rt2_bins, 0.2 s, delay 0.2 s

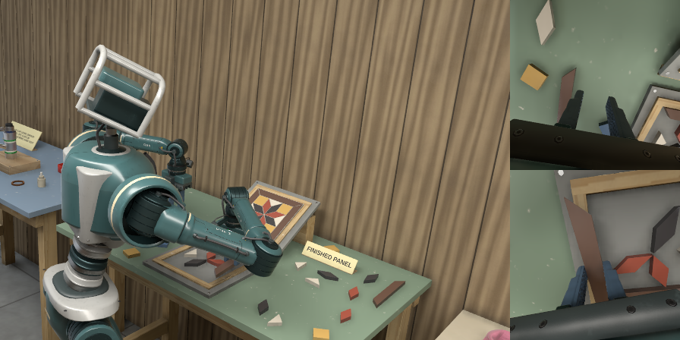R 396 -54 61, 0 -1 -100, -46 89 0, 26. L 378 341 97, 0 0 -100, 35 -94 0, 36. Base. Camera -456 -1486 923, 51 80 -32, 86 -51 8

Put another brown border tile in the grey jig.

0 128 129 124 130 128 126 200 128 128 128 128 128 128 171 128 128 128
